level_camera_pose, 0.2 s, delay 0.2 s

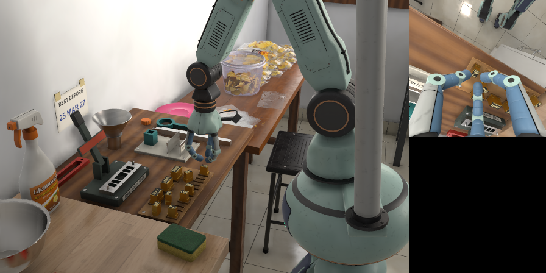R 4 699 1224, 1 100 -1, -36 0 -93, 17, tips 0 -22 144, 12 7 143, -11 7 143. Base. Camera 764, 0 46 89, 100 0 0
R501675556501600499464500407017t500500500i500500500m500500500 B500500500

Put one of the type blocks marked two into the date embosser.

R501675557501600499464500407032t500498503i509506505m491506505
